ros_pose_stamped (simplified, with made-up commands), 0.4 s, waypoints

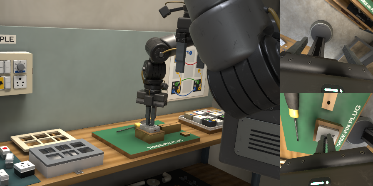R 592 -327 945, 0 0 -100, -98 -20 0, 8. L 313 -48 1228, 0 0 -100, 0 -100 0, 110. Camera -69 762 1344, 54 -81 -22, -82 -56 7
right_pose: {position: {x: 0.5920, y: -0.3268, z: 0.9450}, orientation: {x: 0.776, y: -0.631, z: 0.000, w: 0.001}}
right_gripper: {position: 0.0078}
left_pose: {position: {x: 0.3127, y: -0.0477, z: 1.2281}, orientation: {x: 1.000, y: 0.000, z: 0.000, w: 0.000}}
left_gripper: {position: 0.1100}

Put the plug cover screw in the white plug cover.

right_pose: {position: {x: 0.5921, y: -0.3267, z: 0.9441}, orientation: {x: 0.402, y: -0.916, z: 0.001, w: -0.001}}
right_gripper: {position: 0.0000}
left_pose: {position: {x: 0.3128, y: -0.0478, z: 1.2276}, orientation: {x: 1.000, y: -0.001, z: 0.000, w: 0.000}}
